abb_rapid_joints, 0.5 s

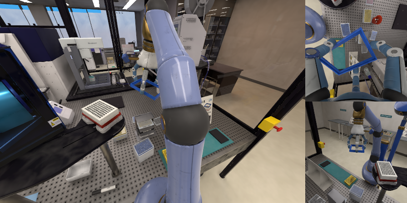R joints -10 7 -23 52 14 111 20, 440 -13 566, 19 14 -97, 89 -45 11, 94, tips 0 -61 146, 41 21 146, -50 28 146. Torso joints 583. Base. Camera 22 117 765, 76 -31 -57, -38 -92 0
MoveAbsJ [-9.9,7.5,-22.8,51.9,14.1,111.4,19.9], vmax, fine, tool0;
g_MoveTo 94.3;
Set_thumb [0.0,-61.4,146.1];
Set_index [41.1,21.4,146.2];
Set_middle [-50.5,28.0,146.4];
Set_torso [582.5];
Set_base [0.0,0.0,0.0];

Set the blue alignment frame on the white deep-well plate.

MoveAbsJ [-10.1,7.3,-22.7,52.1,13.9,111.4,20.1], vmax, fine, tool0;
g_MoveTo 78.7;
Set_thumb [0.0,-40.3,145.6];
Set_index [32.8,10.8,144.3];
Set_middle [-35.4,9.3,144.4];
Set_base [-2.6,57.5,0.0];
